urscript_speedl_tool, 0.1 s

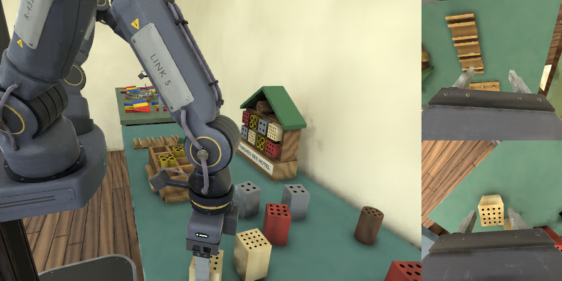R 9 343 315, 0 100 0, 19 0 98, 72. L -231 263 1144, 0 100 0, -19 0 98, 80. Base. Camera 1201, 2 35 94, 100 -4 0

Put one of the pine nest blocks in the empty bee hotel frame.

speedl(in_tool([0.000, 0.000, 0.000, 0.00, 0.00, 0.00]), a=5) # right
rq_move(158) # right
speedl(in_tool([0.000, 0.000, 0.000, 0.00, 0.00, 0.00]), a=5) # left
rq_move(69) # left
set_base([0.000, 0.000, 0.00])
